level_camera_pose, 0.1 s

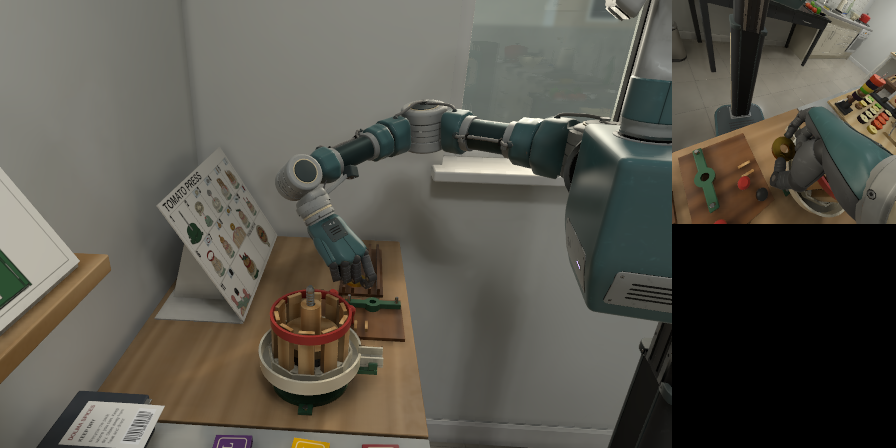R 48 465 759, 20 97 14, 57 0 -82, 21, tips 17 22 107, 17 71 108, 6 45 63, -10 41 56, -22 41 51. Base. Camera 609, 1 42 91, 100 -2 0
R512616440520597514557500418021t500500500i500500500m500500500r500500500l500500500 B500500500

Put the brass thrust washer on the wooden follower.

R506606433522597511544500410006t501505498i501494498r500502499
